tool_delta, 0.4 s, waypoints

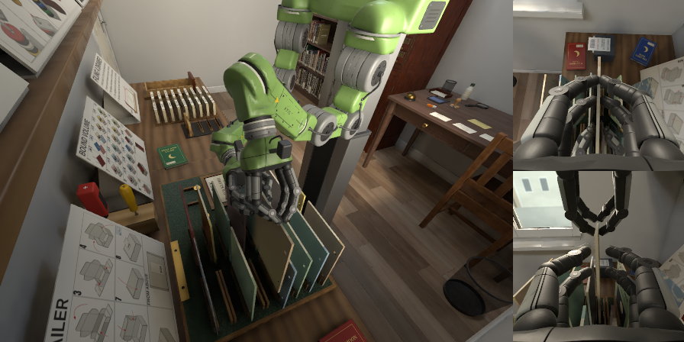R 24 405 350, 40 0 -92, -92 0 -40, 20, tips 18 -18 146, 18 18 146, -18 18 147, -18 -18 146. L 57 355 278, 24 79 -57, -92 0 -40, 0, tips 18 7 146, 18 -6 146, -18 -8 147, -18 9 147. Base. Camera 695, 3 66 75, 100 -5 0

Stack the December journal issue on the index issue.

R500500500500500500487t500507500i500492500m500492500r500508500 L500500500500501500500t500496499i500505499m500506498r500494498 B500500500
